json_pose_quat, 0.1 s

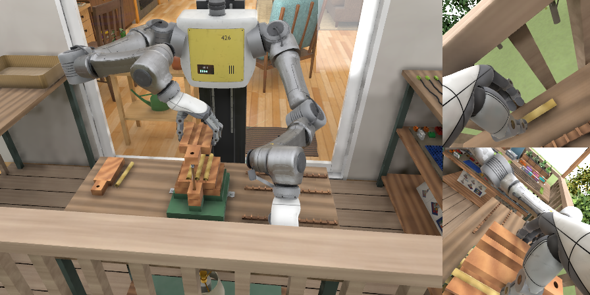R 614 -4 1044, 0 0 -100, 1 100 0, 80, tips 11 2 134, 25 98 135, 7 98 135, -11 99 131. L 853 221 862, -5 0 -100, -100 0 5, 23, tips 15 -31 134, 26 -70 135, 7 -70 135, -11 -43 71. Base. Camera 1417 153 1574, -81 -9 -57, -9 100 -3
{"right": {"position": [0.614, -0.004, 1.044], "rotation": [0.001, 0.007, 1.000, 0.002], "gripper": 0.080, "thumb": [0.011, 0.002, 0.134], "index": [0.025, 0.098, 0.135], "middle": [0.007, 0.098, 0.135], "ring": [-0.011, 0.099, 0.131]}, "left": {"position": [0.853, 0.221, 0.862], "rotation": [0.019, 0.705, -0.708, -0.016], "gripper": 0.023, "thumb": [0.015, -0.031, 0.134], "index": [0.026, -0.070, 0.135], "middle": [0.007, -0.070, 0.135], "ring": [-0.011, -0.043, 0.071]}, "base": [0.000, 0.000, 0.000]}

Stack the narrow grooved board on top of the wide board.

{"right": {"gripper": 0.065, "thumb": [0.012, 0.046, 0.128], "index": [0.024, 0.073, 0.134], "middle": [0.006, 0.085, 0.134], "ring": [-0.011, 0.092, 0.131]}, "left": {"position": [0.854, 0.220, 0.862], "thumb": [0.016, -0.031, 0.134], "ring": [-0.011, -0.043, 0.070]}}
